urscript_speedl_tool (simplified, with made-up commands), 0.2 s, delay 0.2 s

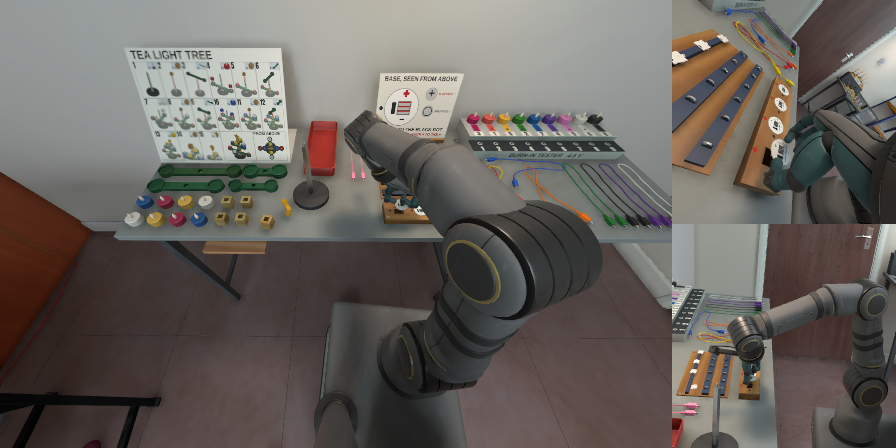R 163 437 353, 2 100 -1, 95 -2 -31, 16, tips 15 20 90, 14 59 91, 5 37 56. Base. Camera 478, 0 83 56, 100 0 0

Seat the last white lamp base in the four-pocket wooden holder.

speedl(in_tool([0.002, -0.004, 0.023, 0.00, 0.00, 0.00]), a=5)
rq_move(252)
set_thumb([0.000, 0.000, 0.000])
set_index([0.000, 0.000, 0.000])
set_middle([0.000, 0.000, 0.000])
set_base([0.000, 0.000, 0.00])
